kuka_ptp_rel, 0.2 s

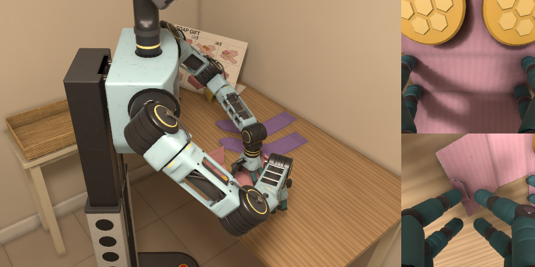R joints 51 24 -86 85 -124 64 140, 439 -30 60, 8 20 -98, -25 95 17, 12, tips 18 -14 131, 19 14 131, -19 14 131, -19 -14 131. L joints 40 36 -81 93 48 -71 6, 382 138 13, 0 0 -100, -58 81 0, 110, tips 18 63 131, 19 -63 131, -19 -63 131, -19 63 131. Torso joints 822. Base. Camera 140 -906 1032, 4 79 -61, 100 -4 3

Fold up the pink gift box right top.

R: PTP_REL {A1 0.56, A2 -1.56, A3 2.15, A4 -7.37, A5 11.48, A6 1.10, A7 -15.39}
R: GRIP(38.5)
R: SET_thumb({thumb_x -0.2, thumb_y -12.8, thumb_z 0.0})
R: SET_index({index_x 0.0, index_y 9.2, index_z 0.1})
R: SET_middle({middle_x 0.0, middle_y 9.1, middle_z 0.0})
R: SET_ring({ring_x 0.0, ring_y -8.9, ring_z -0.1})
L: PTP_REL {A1 0.03, A2 -0.10, A3 0.00, A4 -0.11, A5 0.02, A6 -0.04, A7 -0.02}
L: GRIP(95.0)
